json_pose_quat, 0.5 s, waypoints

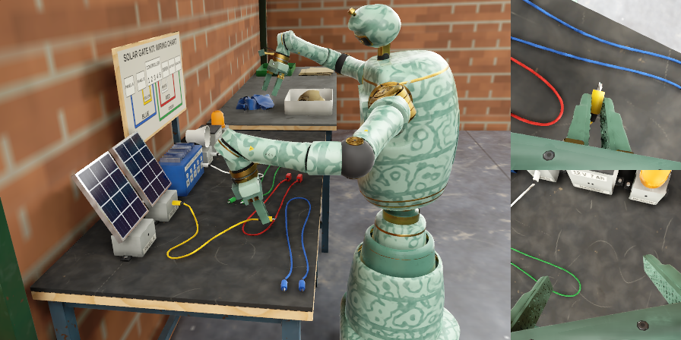R 512 -358 1080, 35 18 -92, 47 -88 0, 110. L 414 477 920, -33 -7 -94, -20 98 0, 13. Base. Camera 240 1526 1465, 17 -92 -36, -99 -17 -4
{"right": {"position": [0.512, -0.358, 1.080], "rotation": [0.048, -0.951, -0.235, -0.195], "gripper": 0.110}, "left": {"position": [0.414, 0.477, 0.920], "rotation": [0.171, 0.097, -0.980, 0.018], "gripper": 0.013}, "base": [0.000, 0.000, 0.000]}

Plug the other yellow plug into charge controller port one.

{"right": {"position": [0.511, -0.358, 1.080]}, "left": {"position": [0.489, 0.380, 0.944], "rotation": [0.143, 0.539, -0.824, 0.100], "gripper": 0.000}}
